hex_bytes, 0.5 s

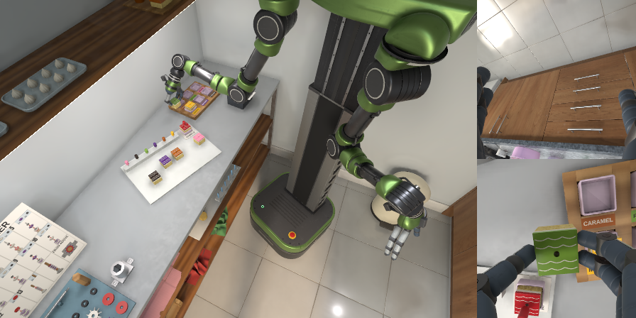R -382 995 1131, -17 98 11, 58 0 82, 39, tips 0 -28 145, 12 28 146, -12 28 147. L 532 905 300, 8 90 -42, 84 16 52, 126, tips 0 75 145, 12 -74 147, -12 -74 147. Base. Camera 1119, -2 81 59, 100 3 0

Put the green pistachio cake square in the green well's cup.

9D9D0E91081E80D76EB7A8008008008008008008008008008038037FB800800800000800800800800800800800800800800800800
